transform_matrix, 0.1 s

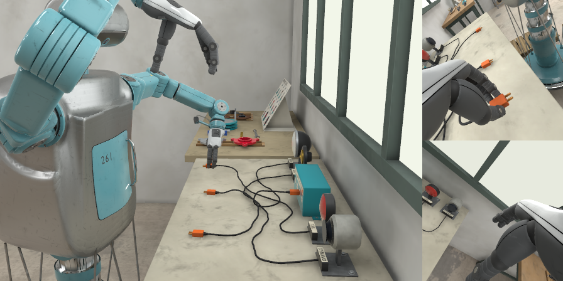R 378 -158 477, 0 0 -100, 100 0 0, 96, tips 15 -12 123, 21 106 124, 4 106 125. L 259 553 57, -14 -3 -99, -28 96 1, 15, tips 15 -32 124, 21 -61 125, 4 -62 125. Base. Camera 616 -950 533, -22 95 -24, 97 22 -2
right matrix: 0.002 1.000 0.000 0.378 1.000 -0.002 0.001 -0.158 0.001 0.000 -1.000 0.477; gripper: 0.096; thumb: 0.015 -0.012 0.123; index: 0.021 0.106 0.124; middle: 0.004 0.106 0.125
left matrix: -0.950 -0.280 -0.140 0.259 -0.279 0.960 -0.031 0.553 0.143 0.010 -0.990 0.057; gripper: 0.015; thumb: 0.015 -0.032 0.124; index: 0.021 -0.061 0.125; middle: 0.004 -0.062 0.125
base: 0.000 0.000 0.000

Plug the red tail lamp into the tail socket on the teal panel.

right matrix: 0.002 1.000 0.001 0.378 1.000 -0.002 0.001 -0.158 0.001 0.001 -1.000 0.478
left matrix: -0.761 -0.638 -0.113 0.279 -0.632 0.770 -0.088 0.546 0.144 0.004 -0.990 0.078; gripper: 0.001; thumb: 0.018 -0.054 0.116; index: 0.020 -0.046 0.120; middle: 0.004 -0.055 0.122
